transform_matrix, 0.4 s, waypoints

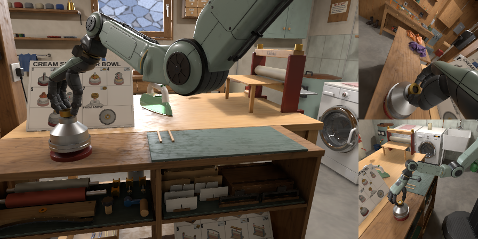R 753 200 1008, 0 0 -100, 79 61 1, 36, tips 29 35 149, 30 88 150, 6 92 150, -16 93 146. Camera -19 345 1199, 77 -56 -30, -58 -81 2
matrix: -0.610 0.792 0.003 0.753 0.792 0.610 0.004 0.200 0.002 0.005 -1.000 1.008; gripper: 0.036; thumb: 0.029 0.035 0.149; index: 0.030 0.088 0.150; middle: 0.006 0.092 0.150; ring: -0.016 0.093 0.146

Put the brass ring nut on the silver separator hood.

matrix: -0.610 0.793 0.003 0.753 0.793 0.610 0.004 0.200 0.002 0.005 -1.000 1.007; gripper: 0.041; thumb: 0.029 0.033 0.150; index: 0.030 0.092 0.150; middle: 0.006 0.095 0.150; ring: -0.016 0.095 0.146
